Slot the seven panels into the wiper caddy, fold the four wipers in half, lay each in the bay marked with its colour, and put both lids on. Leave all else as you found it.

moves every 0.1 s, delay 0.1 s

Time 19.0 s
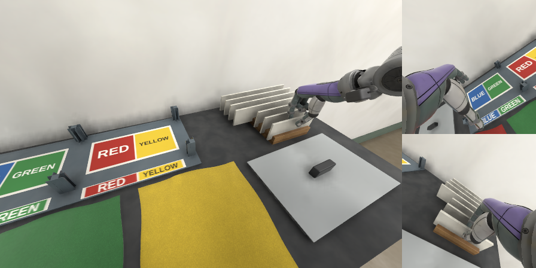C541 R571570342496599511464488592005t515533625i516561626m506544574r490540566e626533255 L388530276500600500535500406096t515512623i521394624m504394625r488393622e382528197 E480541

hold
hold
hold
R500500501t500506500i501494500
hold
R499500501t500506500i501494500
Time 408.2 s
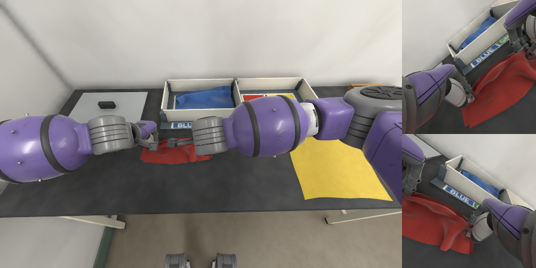C554 R503617318499600496506504600000t515541622i520553625m504552623r487549622e577554295 L461616318500600496493496400000t516460623i520447625m505448624r488452622e391555264 E500554

Rt505532483i499477489m502492496 Lt504467482
R500503499m502492496 L500502498t504466482i498523489
R500501499t505533483 L500501498
R500498499m500491496 L500498499
R500494500 L500494499t504466482m501511495
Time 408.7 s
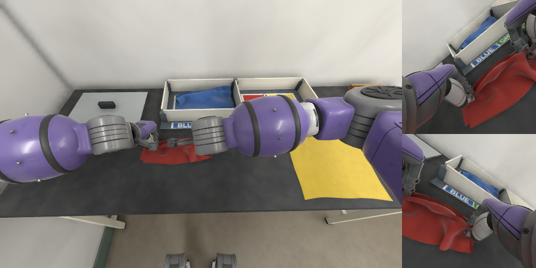C554 R503616317500600495506505600000t515541623i521552626m505551624r487547622e577553294 L461616317500600496493496400000t516460623i521448626m504449624r488453622e391555263 E500554

R500490500t505533482i498476488m500490495 L500490500
R500487500 L500487500
R500487500t505534482 L500487500i497523488
R500487501 L500487500
R500488500 L500488500
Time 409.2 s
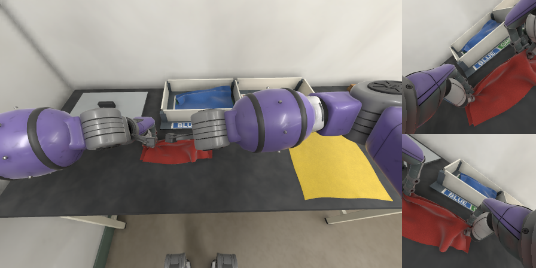C554 R503611317500600495506505600000t516541623i522552626m504550624r487547622e577551295 L461611317500600496493496400000t516460623i522448626m507448625r488453622e390553263 E500554

R500489500 L500489500
R500492500m501490495e501492502 L500491500
R500494500 L500494500
R500497500
Ri497475488 L500499500
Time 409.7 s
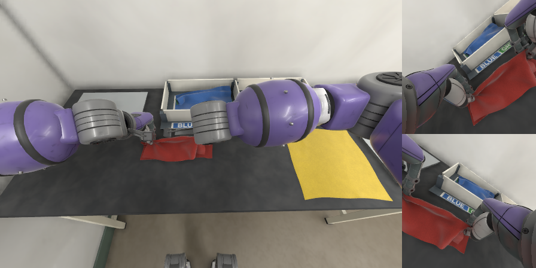C554 R503606317500600495506505600000t516541623i522553626m504550625r487547622e578548296 L461606317500600496493496400000t516460623i522448626m507448625r488453622e390551264 E500554

hold
hold
hold
hold
R500500500
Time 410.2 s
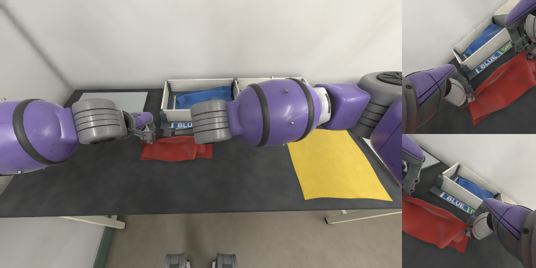C554 R503606317500600495506505600000t516541624i521552626m504550625r487547622e578548296 L461606317500600496493496400000t516460623i522448626m507448625r488453622e390551264 E500554

hold
hold
R500497500 L500497501
R501493501500499500500 L500494501
R501488501 L501489501501500500500
R502485502501499500500 L501485501
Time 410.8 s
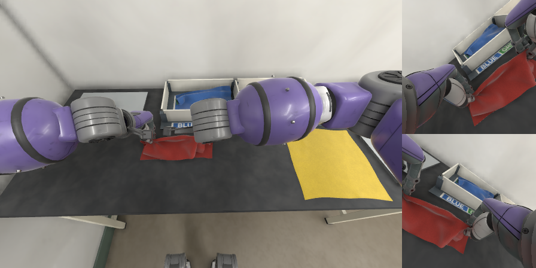C554 R503606317500600495506505600000t516541624i521552626m504550625r487547622e578547296 L461605317500600496493496400000t516460623i522448626m507448625r488453622e390551264 E500554

R502480502502499500500 L500479501
R502476502501498500500 L500476501501499500500
R502473503501498500500 L500473502e499487504
R503472504502498500500 L501473502502500500500
R503473505502498500500e506483500 L501472503
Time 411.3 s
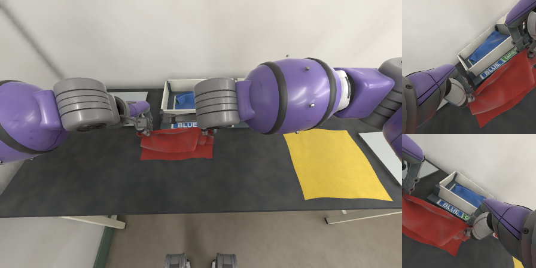C554 R505594319500600497502503600000t516541624i521552626m504550625r487547622e580542296 L461594318500600498494498400000t516460623i522448626m507448625r488453622e389547265 E500554

R504473505e505481500 L502472505501500500500
R504473507501498500500 L503473507501499500500
R504474508502498500500 L504475508502499500500
R505474510502498500500 L504475509
R505475511 L504476511501499500500
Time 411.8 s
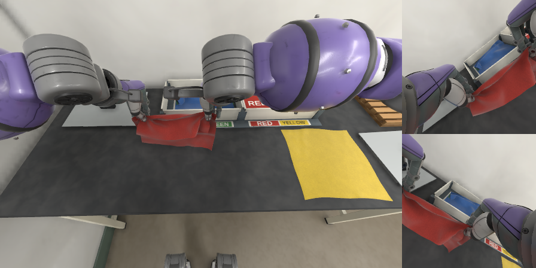C554 R506582321500600500499500600000t516541624i521552626m504550625r487547622e583533296 L462582320500600500495500400000t516460623i522448626m507448625r488453622e390541269 E500554

R505475513501498500500 L505475513502499500500
R506476514502498500500 L506476513
R506477513502498500500e505487497 L506477513501500500500
R505477512502498500500e505486497 L505477512502500500500e508488510
R504480510e505488497 L504481510
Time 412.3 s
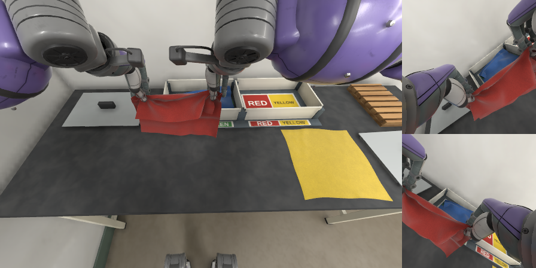C554 R509568328500600503496497600000t516541624i521552626m504550625r487547622e586527294 L465568327500600503496503400000t516460623i522448626m507448625r488453622e394537275 E500554

R504484509501499500500 L503484509501499500500
R503490507 L503490507
R502492505 L502492505501500500500
R501496502501500500500 L501496502501500500500
hold
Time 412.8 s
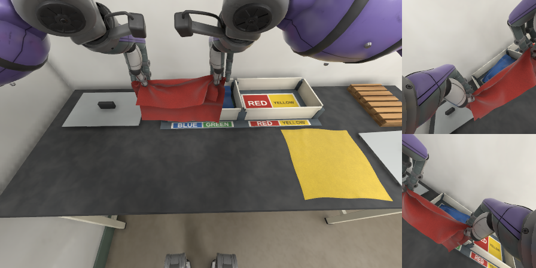C554 R511560333500600504494496600000t516541624i521552626m504550625r487547622e587523293 L466560331500600504496504400000t516460623i522448626m507448625r488453622e397534278 E500554

hold
R500500500
hold
hold
hold
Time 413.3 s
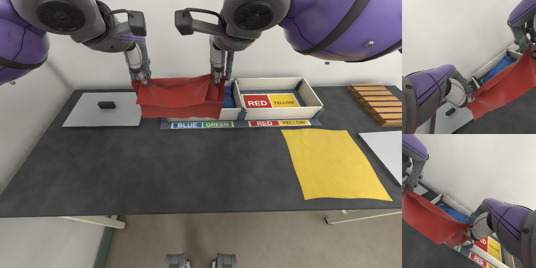C554 R511560333500600505494495600000t516541624i521552626m504550625r487547622e587523293 L467560332500600505497505400000t516460623i522448626m507448625r488453622e397534278 E500554

hold
hold
hold
hold
hold
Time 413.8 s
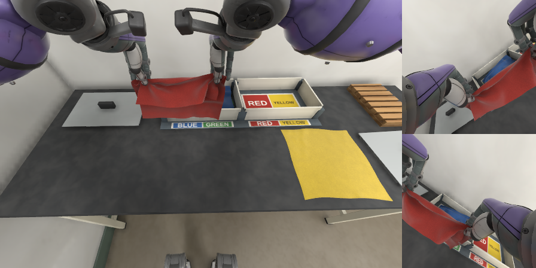C554 R511560333500600505494495600000t516541624i521552626m504550625r487547622e587523293 L467560332500600505497505400000t516460623i522448626m507448625r488453622e397534278 E500554

hold
hold
hold
hold
hold
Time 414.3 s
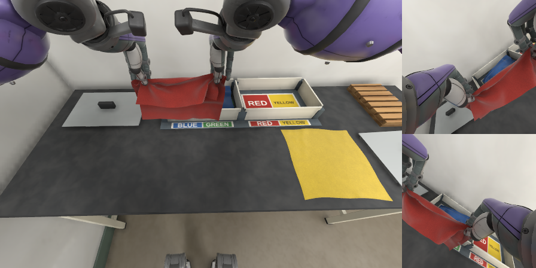C554 R511560333500600505494495600000t516541624i521552626m504550625r487547622e587523293 L467560332500600505497505400000t516460623i522448626m507448625r488453622e397534278 E500554

hold
hold
hold
hold
hold
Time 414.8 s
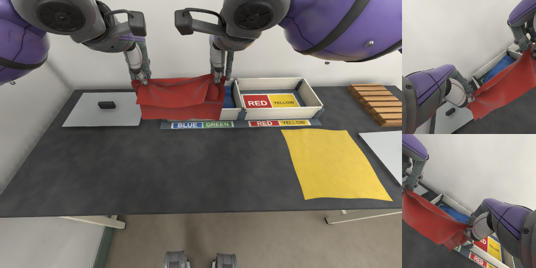C554 R511560333500600505494495600000t516541624i521552626m504550625r487547622e587523293 L467560332500600505497505400000t516460623i522448626m507448625r488453622e397534278 E500554

B500498500
B500496500
B500492501
B500488501
B500484501
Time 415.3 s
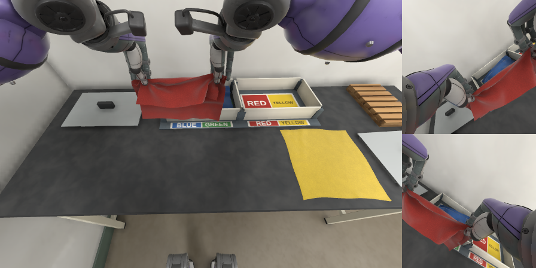C554 R511560333500600505494495600000t516541624i521552626m504550625r487547622e587523293 L467560332500600505497505400000t516460623i522448626m507448625r488453622e397534278 E500554

B500481500
B500478501
B501474501
B501471501
B500469501
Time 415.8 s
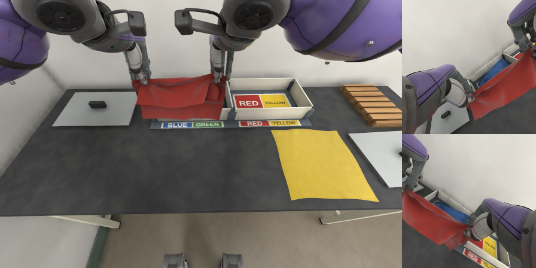C554 R511560333500600505494495600000t516541624i521552626m504550625r487547622e589523293 L467560332500600505497505400000t516460623i522448626m507448625r488453622e399534278 E500554

B500467501
B500465502
B501463502
B501461502
B501460501
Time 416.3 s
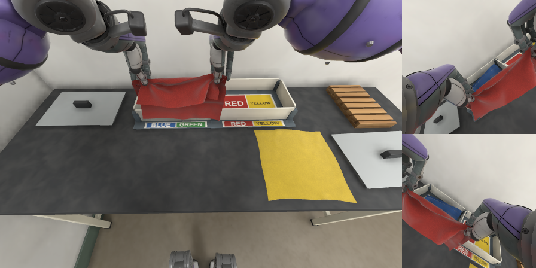C554 R511560333500600505494495600000t516541624i521552626m504550625r487547622e587523293 L467560332500600505497505400000t516460623i522448626m507448625r488453622e397534278 E500554

B500459501
B500459502
B500459502
B501458502
B501459501
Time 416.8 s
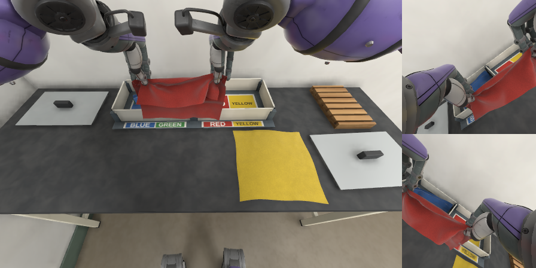C554 R511560333500600505494495600000t516541624i521552626m504550625r487547622e589523294 L467560332500600505497505400000t516460623i522448626m507448625r488453622e399534278 E500554

B501460501
B500461501
B500463502
B500464502
B500467502
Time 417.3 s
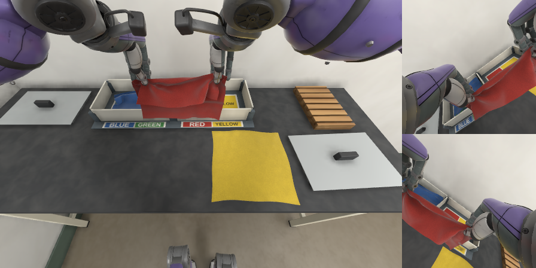C554 R511560333500600505494495600000t516541624i521552626m504550625r487547622e587523293 L467560332500600505497505400000t516460623i522448626m507448625r488453622e397534278 E500554

B500469501
B501471501
B501474501
B500478501
B500481501
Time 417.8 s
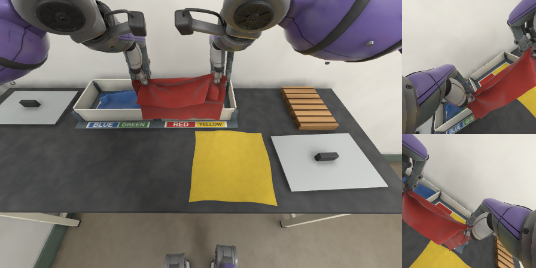C554 R511560333500600505494495600000t516541624i521552626m504550625r487547622e587523293 L466560332500600505497505400000t516460623i522448626m507448625r488453622e397534278 E500554

B500484501
B500488500
B500491500
hold
hold
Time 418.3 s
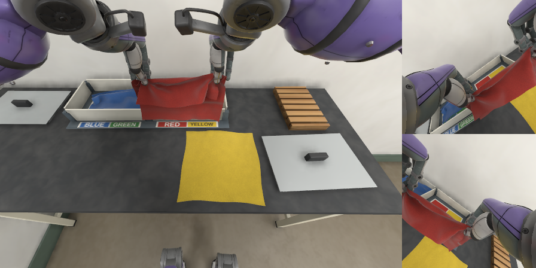C554 R511560333500600505494495600000t516541624i521552626m504550625r487547622e587523293 L466560332500600505497505400000t516460623i522448626m507448625r488453622e397534278 E500554

hold
hold
hold
hold
hold
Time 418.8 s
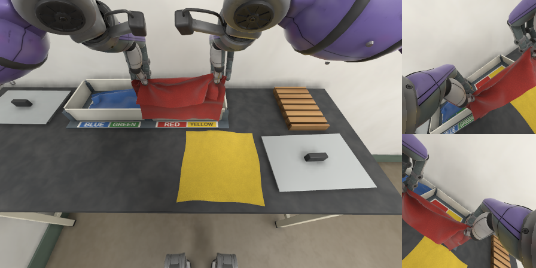C554 R511560333500600505494495600000t516541624i521552626m504550625r487547622e587523293 L467560332500600505497505400000t516460623i522448626m507448625r488453622e397534278 E500554

hold
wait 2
R500500502 L500500502
R500500505 L500500505
R500501508 L500500509
R500501511 L500501511
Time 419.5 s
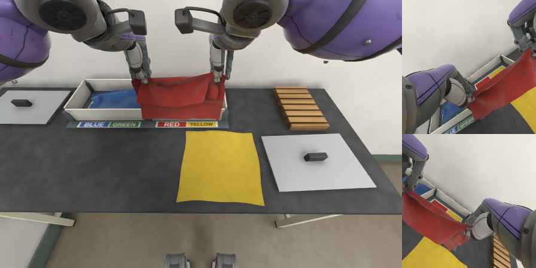C554 R511560334500600505494495600000t516541624i521552626m504550625r487547622e587523293 L466560333500600505497505400000t516460623i522448626m507448625r488453622e397534279 E500554

R500501515 L500501515
R500501518 L499501518
R500501520 L499501520
R500501520 L500501520
R499501520 L500501520
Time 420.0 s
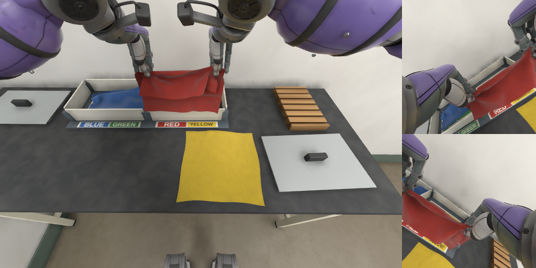C554 R511560341500600505494495600000t516541624i521552626m504550625r487547622e585524294 L466560340500600505497505400000t516460623i522448626m507448625r488453622e400534281 E500554

R500501520 L500501520
R500501519 L500501520
R500502518e493498503 L499502519
R499504517 L500504517
R500506515501501501500 L500506515
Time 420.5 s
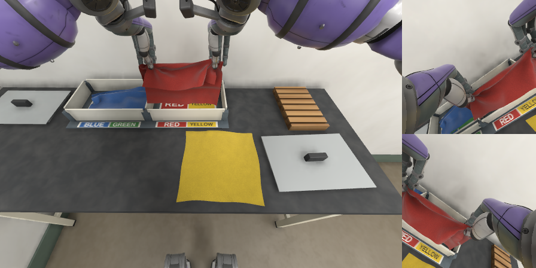C554 R511561352500600505494495600000t516541624i521552626m504550625r487547622e582525296 L466561352500600505497505400000t516460623i522448626m507448625r488453622e404535284 E500554

R500510512 L500508513
R500511509 L500510511501501500500
R500513507 L499513508
R500515505 L500515505e499504499
R500518503 L500517503
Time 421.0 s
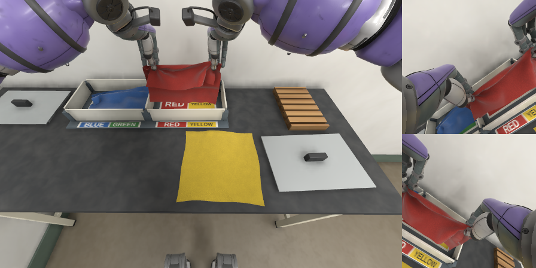C554 R511567358499600505495495600000t516541624i521552626m504550625r487547622e580527297 L466567357500600505496505400000t516460623i522448626m507448625r488453622e406537286 E500554

R500520501 L500519501
R500520500 L499520500
R500520500 L500521500
R500520501e499508500 L500520501
R500519503e499507500 L500520502
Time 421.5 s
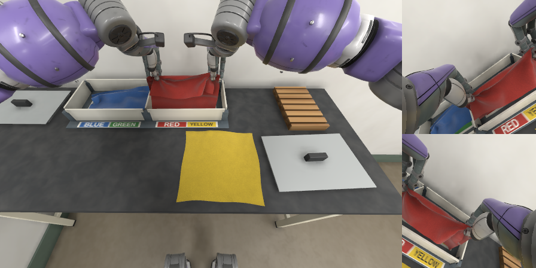C554 R510577358499600505495495600000t516541624i521552626m504550625r487547622e580533297 L466577358500600505496505400000t516460623i522448626m507448625r488453622e406541285 E500554

R500519505e497507501 L500519505
R500519506 L500519506
R500517508 L500517508
R500517509 L500517509
R500517510 L501517510
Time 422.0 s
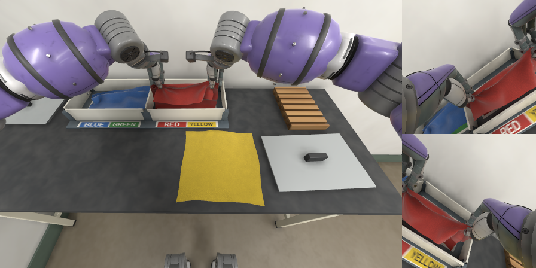C554 R510586361499600505495495600000t516541624i521552626m504550625r487547622e579537297 L466586361500600505496505400000t516460623i522448626m507448625r488453622e407545285 E500554

R500515510 L500516511
R501513509 L500514509
R500510508 L500511508
R500508506 L500507506
R500506504 L500505504
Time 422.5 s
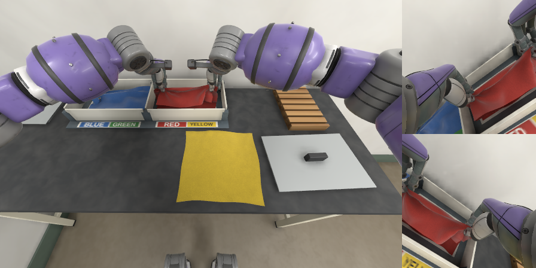C554 R510593366499600505495495600000t516541624i521552626m504550625r487547622e576541298 L466593366500600505496505400000t516460623i522448626m507448625r488453622e410549286 E500554

hold
L500501500
hold
hold
hold
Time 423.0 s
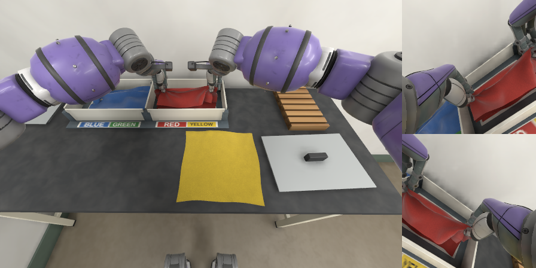C554 R511594367499600505495495600000t516541624i521552626m504550625r487547622e576542298 L466594366500600505496505400000t516460623i522448626m507448625r488453622e410549286 E500554

R500501500 L500502500
R500504499 L500504499
R500507497 L500507497
R499509496 L499509496e497501498
R499512495 L499512495e497502497
R499514495499500499500 L499513495500500499500
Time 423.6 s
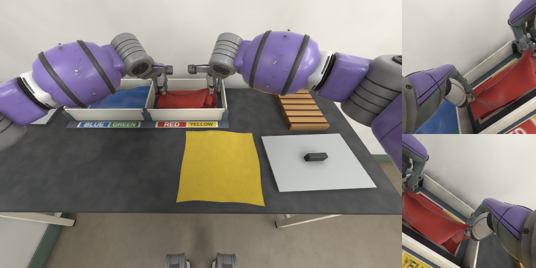C554 R510597366499600505495495600000t516541624i521552626m504550625r487547622e576543297 L466597365500600505496505400000t516460623i522448626m507448625r488453622e410550286 E500554

R500515496 L500515496
R500514498 L500514498
R500514501e498504500 L500514501
R500513504 L500513504
R500511506 L500512506
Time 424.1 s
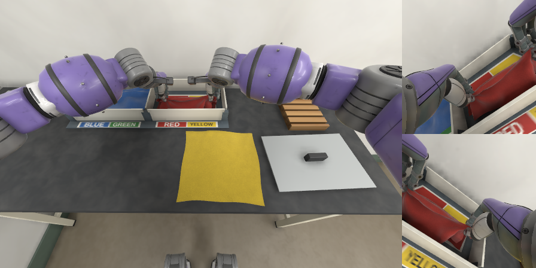C554 R510604364500600504495496600000t516541624i521552626m504550625r487547622e575546297 L466604364501600505496505400000t516460623i522448626m507448625r488453622e409553284 E500554

R500510506 L500510506
R500507505 L500507505
R500505503 L500505503
L500502502
hold
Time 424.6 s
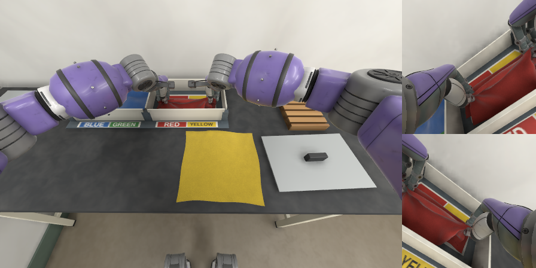C554 R510608367500600504495496600000t516541624i521552626m504550625r487547622e573548297 L466608366501600505496505400000t516460623i522448626m507448625r488453622e412555285 E500554

L500500500
hold
hold
R500501502 L500501502
R500501504 L500501504
R500502506 L500502507
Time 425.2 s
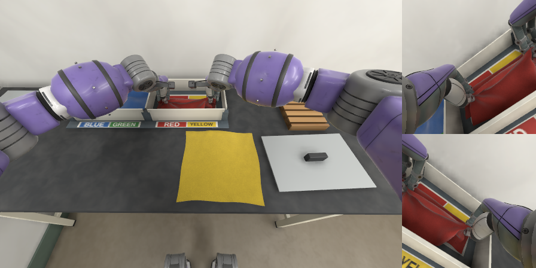C554 R510609367500600505495495600000t516541624i521552626m504550625r487547622e573548297 L466609367501600505496505400000t516460623i522448626m507448625r488453622e412556285 E500554

R500503508 L500502510
R500504509 L500503512500500501500
R500505510501500501500 L501503513
R500506510 L500505512
R500507509 L500507512
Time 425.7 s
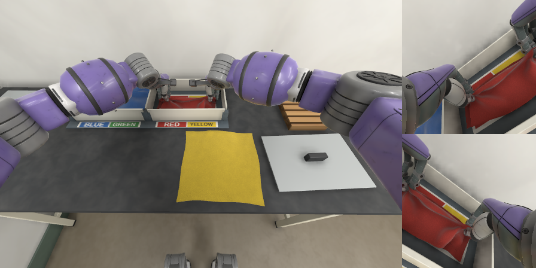C554 R510611372500600505495495600000t516541624i521552626m504550625r487547622e570549298 L466610372500600505496505400000t516460623i522448626m507448625r488453622e416556287 E500554

R500507507 L500508510
R500507506 L501508508
R500506505 L500506506
R500504503 L500504504
L500502502
